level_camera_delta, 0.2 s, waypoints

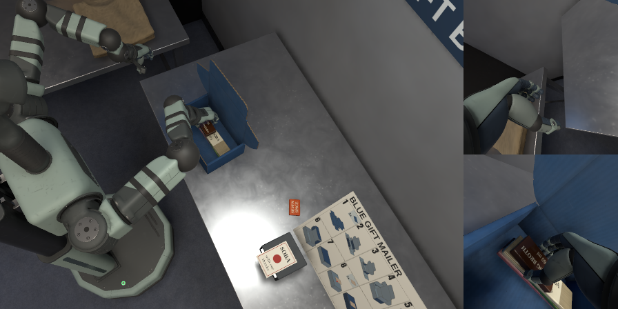R -57 1246 658, 0 100 -1, 83 0 55, 40, tips 13 12 104, 18 64 106, 3 64 106, -10 63 102. L -287 1160 858, -1 100 0, -42 0 -91, 59, tips 13 -3 105, 18 -75 105, 3 -75 105, -10 -76 102. Base. Camera 2097, 4 92 39, 100 -4 0

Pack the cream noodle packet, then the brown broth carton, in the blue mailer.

R500501500500500500485t500521496i500490498m500493499r500497499 L500500499t500501500i500500500m500499500r500500500 B500500500
